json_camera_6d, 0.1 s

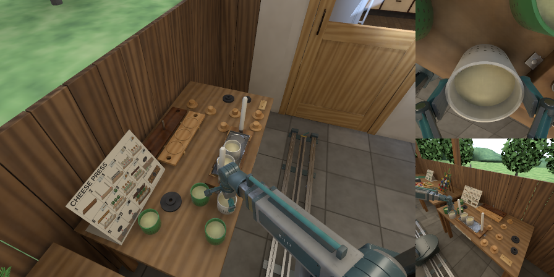R 89 292 1066, 1 69 73, -32 -69 65, 88. Base. Camera 1030, -1 -68 -73
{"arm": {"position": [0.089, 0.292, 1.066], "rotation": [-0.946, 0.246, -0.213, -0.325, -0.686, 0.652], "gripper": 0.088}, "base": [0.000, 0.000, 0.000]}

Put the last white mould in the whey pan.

{"arm": {"position": [0.091, 0.280, 1.055], "rotation": [-0.946, 0.246, -0.213, -0.325, -0.686, 0.651], "gripper": 0.078}, "base": [0.000, 0.000, 0.000]}
